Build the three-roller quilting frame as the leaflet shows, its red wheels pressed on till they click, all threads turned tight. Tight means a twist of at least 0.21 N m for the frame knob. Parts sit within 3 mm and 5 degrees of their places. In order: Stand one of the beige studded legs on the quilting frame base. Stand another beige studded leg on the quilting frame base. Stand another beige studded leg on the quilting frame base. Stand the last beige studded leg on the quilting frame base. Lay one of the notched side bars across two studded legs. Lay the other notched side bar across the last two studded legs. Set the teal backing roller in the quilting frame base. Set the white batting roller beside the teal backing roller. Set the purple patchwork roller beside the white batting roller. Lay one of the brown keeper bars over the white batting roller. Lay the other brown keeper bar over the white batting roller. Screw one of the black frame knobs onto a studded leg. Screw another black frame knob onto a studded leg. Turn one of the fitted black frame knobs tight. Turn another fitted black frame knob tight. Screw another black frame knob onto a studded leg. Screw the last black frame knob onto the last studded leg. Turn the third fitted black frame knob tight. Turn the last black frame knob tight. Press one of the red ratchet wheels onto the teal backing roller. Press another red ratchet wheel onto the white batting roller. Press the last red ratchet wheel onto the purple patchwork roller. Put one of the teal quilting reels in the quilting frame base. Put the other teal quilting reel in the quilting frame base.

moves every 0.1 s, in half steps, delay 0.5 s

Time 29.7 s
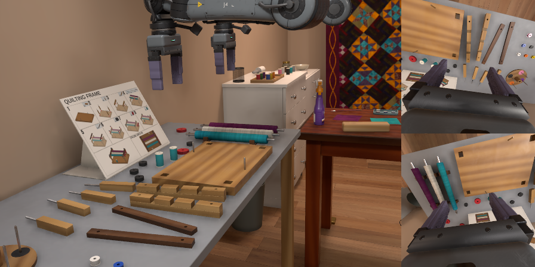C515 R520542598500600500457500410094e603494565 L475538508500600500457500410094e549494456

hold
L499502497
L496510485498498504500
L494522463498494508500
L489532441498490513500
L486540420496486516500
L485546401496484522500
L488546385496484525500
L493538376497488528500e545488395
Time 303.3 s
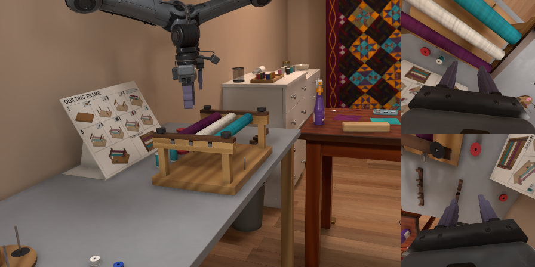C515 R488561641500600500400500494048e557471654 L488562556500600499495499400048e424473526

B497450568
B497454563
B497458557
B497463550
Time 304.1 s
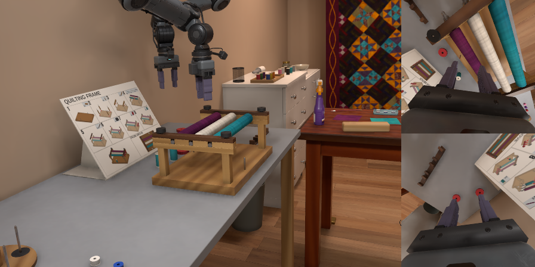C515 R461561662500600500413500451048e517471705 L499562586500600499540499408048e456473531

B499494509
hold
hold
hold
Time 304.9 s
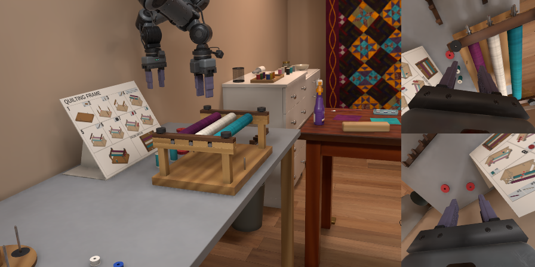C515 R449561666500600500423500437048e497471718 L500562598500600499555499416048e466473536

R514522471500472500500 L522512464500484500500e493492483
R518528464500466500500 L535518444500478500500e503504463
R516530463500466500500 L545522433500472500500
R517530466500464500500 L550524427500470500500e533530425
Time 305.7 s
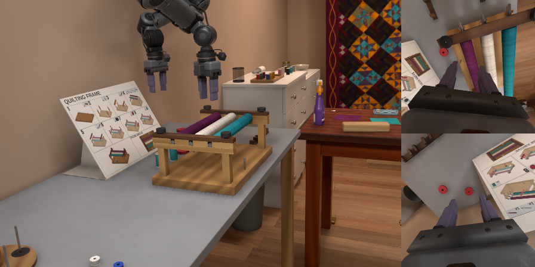C515 R452566661500600500435500424059e497474715 L504564591500600500564500423048e466473532

R518528464500466500500 L535516448500478500500e537504431
R517528466500464500500 L525512463500484500500e529500447
R517528466499464502500 L514508476500490500500e521500461
R517530466500464500500 L506504487
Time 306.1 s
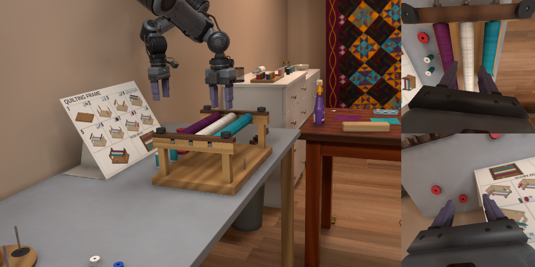C515 R455572653500600500459500409066e496478711 L515570574500600500581500441048e473478514

R517530466500466500500 L504500496500498500500
R516528463500466500500
R518528464500464500500 L499500502
R516528463500464500500
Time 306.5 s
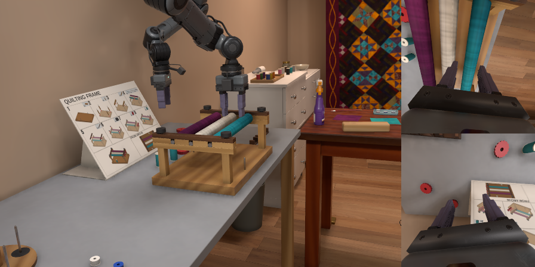C515 R459579645501600500485500401066e495482706 L522574562500600499589499455048e480480500

R517528466500464500500
R517528466500466500500
R518528464499466502500
R518530464499464502500
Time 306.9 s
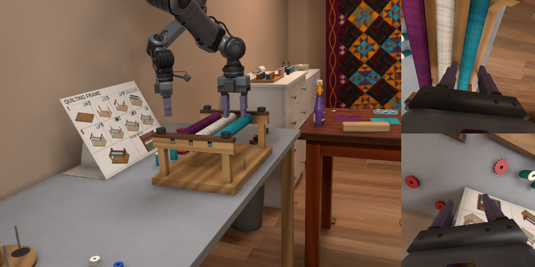C515 R463586637501600500512500401066e493486701 L523574560500600499591500458048e482480497

R519530467500464500500
R515528465500464500500
R516528463500464500500e479508461
R518528464500464500500
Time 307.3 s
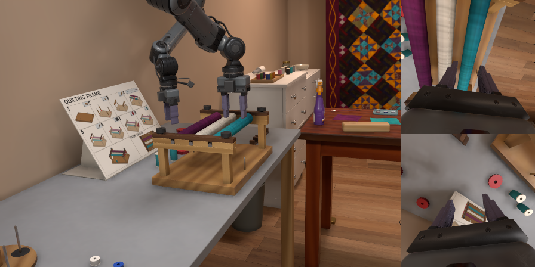C515 R466592629501600500539500408066e491489695 L523574560500600499591500458048e482480497

R518528464500466500500
R518528464500466500500
R517528466500466500500
R514524471500470500500
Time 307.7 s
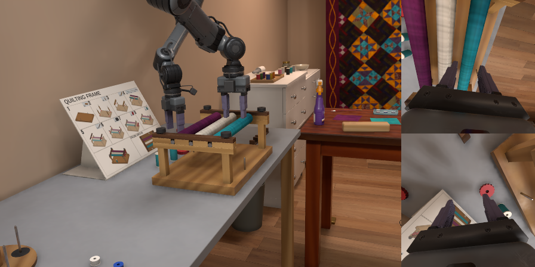C515 R470599621500600500563500422066e488491688 L523574560500600499591500458048e482480497

R511518479500478500500
R506508487500488500500
R502502496
hold
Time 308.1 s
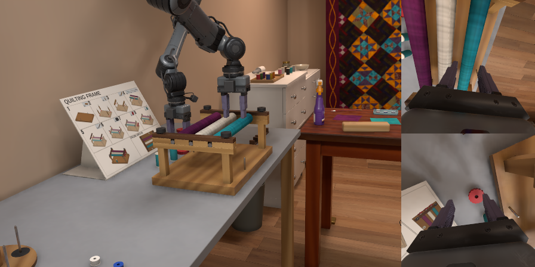C515 R474605613500600500582500443066e484493678 L523574560500600499591500458048e482480497

hold
R502516501 L500516500e509504491
R504534502 L498532499e520508487
R506536501 L502538496e512508495
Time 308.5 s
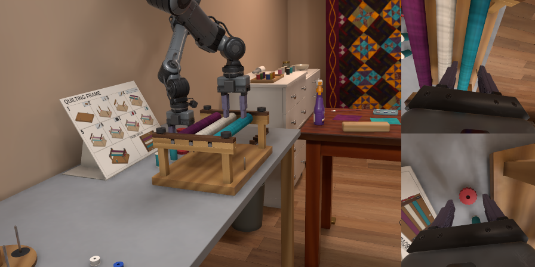C515 R476609608500600500591500458066e483494672 L523574560500600499591500458048e482480497

R502526501 L501536498e502506505
R497512501 L499530502
L499520502
L500510500
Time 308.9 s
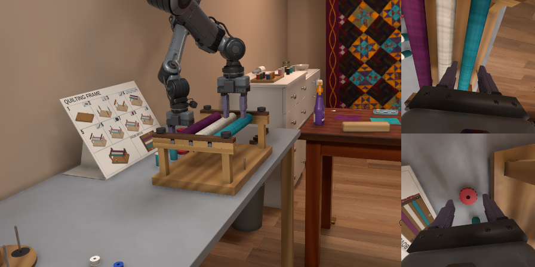C515 R476611608500600500591500458066e483495671 L523575560500600500591500458048e482480497

hold
hold
hold
R499502502500500500460
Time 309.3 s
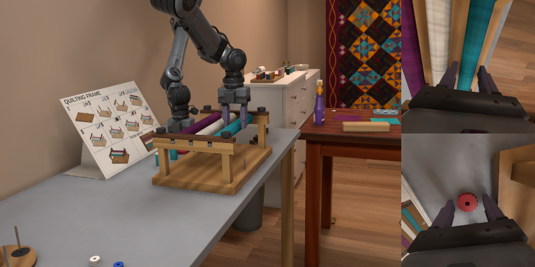C515 R476617608500600500591500458066e484496667 L523583560500600499591500458048e484482497

R500502500500500500460
R500500500500500500460
hold
hold
R500500500500500500460
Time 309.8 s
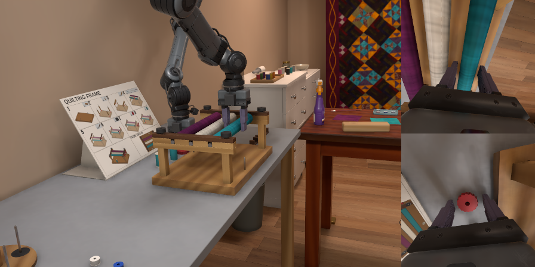C515 R476617608500600500591500458066e484496667 L523585560500600499591500458048e484482498

R500500500500500500460
R500500500500500500490
R500500500500500500490
R500500500500500500490
